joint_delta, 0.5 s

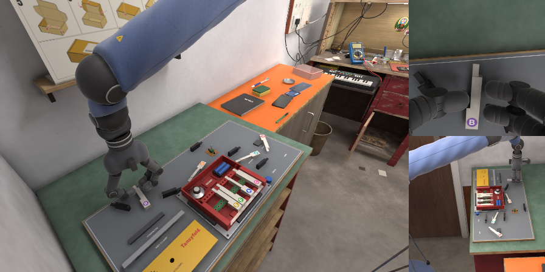R joints 100 5 -131 65 -57 25 -83, 944 -14 40, -1 0 -100, -56 -83 1, 16, tips 0 -21 159, 15 18 160, -15 18 160. Torso joints 705. Camera 629 293 524, 25 -75 -60, -96 -29 -4

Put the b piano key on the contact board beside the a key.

R474508540484466469476501t500500499i500500500m500500500 T501
